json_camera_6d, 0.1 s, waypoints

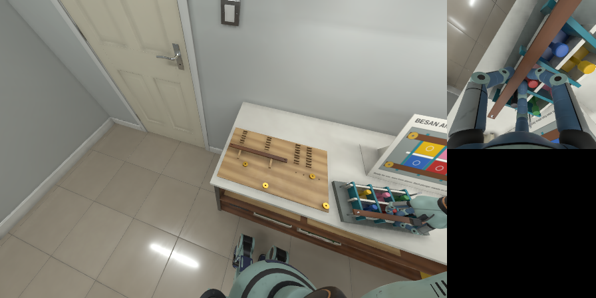R 639 249 549, -3 54 84, 15 -83 54, 21, tips 0 -22 147, 14 10 146, -13 10 146. Base. Head 19 58. Camera 1473, 0 -54 -84
{"arm": {"position": [0.639, 0.249, 0.549], "rotation": [-0.988, -0.139, 0.060, 0.150, -0.830, 0.538], "gripper": 0.021, "thumb": [0.000, -0.022, 0.147], "index": [0.014, 0.010, 0.146], "middle": [-0.013, 0.010, 0.146]}, "base": [0.000, 0.000, 0.000], "head": [0.337, 1.004]}

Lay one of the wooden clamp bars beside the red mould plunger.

{"arm": {"position": [0.638, 0.251, 0.553], "rotation": [-0.989, -0.132, 0.071, 0.149, -0.831, 0.536], "gripper": 0.007, "thumb": [0.000, -0.016, 0.145], "index": [0.013, 0.006, 0.145], "middle": [-0.010, 0.006, 0.144]}, "base": [0.000, 0.000, 0.000], "head": [0.337, 1.004]}
